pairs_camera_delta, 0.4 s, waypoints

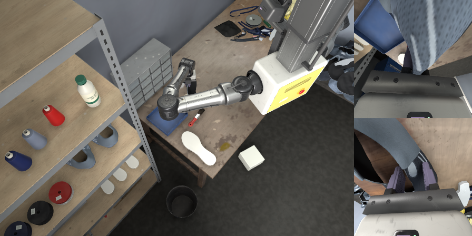R 787 -512 1967, -5 55 83, -70 -62 37, 40. L 67 -215 1604, 5 47 88, 100 -7 -1, 6. Base. Camera 1788, -4 -47 -88

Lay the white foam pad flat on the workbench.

R: position x=-5 y=-44 z=-47 rotation rx=+1.3 ry=-0.7 rz=-3.7 | L: position x=+0 y=+0 z=+0 grip=-1 | base forward=+0 left=+0 turn_left=+0.0
